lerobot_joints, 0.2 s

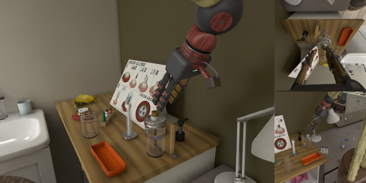R joints -4 3 34 102 50 50 -129, 512 197 203, 0 59 -80, -99 -9 -7, 42. Torso joints 265. Camera 213 -225 382, 42 87 -28, 90 -44 -3
{"j1.pos": -3.8, "j2.pos": 2.7, "j3.pos": 34.0, "j4.pos": 102.4, "j5.pos": 50.3, "j6.pos": 50.5, "j7.pos": -129.4, "grip.pos": 32, "t1.pos": 264.6}

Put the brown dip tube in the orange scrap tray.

{"j1.pos": -1.6, "j2.pos": 3.0, "j3.pos": 35.5, "j4.pos": 104.7, "j5.pos": 56.7, "j6.pos": 52.5, "j7.pos": -131.5, "grip.pos": 32, "t1.pos": 263.4}
